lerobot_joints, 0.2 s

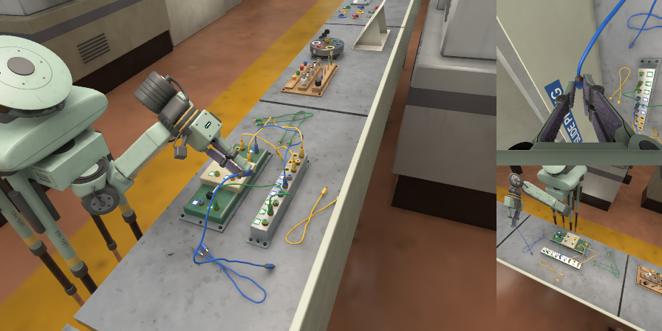R joints -54 117 48 91 96 100 59, 770 27 406, 71 8 -70, -69 23 -68, 13. Torso joints 596. Base. Camera 1082 -487 893, -39 67 -63, 90 43 -9
{"j1.pos": -54.0, "j2.pos": 117.3, "j3.pos": 48.0, "j4.pos": 91.2, "j5.pos": 96.2, "j6.pos": 100.0, "j7.pos": 59.1, "grip.pos": 11, "t1.pos": 595.5, "forward.pos": 0.0, "left.pos": 0.0, "turn_left.pos": 0.0}

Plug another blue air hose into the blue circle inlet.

{"j1.pos": -55.0, "j2.pos": 117.8, "j3.pos": 45.0, "j4.pos": 90.6, "j5.pos": 95.1, "j6.pos": 99.9, "j7.pos": 57.4, "grip.pos": 0, "t1.pos": 595.4, "forward.pos": 0.0, "left.pos": 0.0, "turn_left.pos": 0.0}
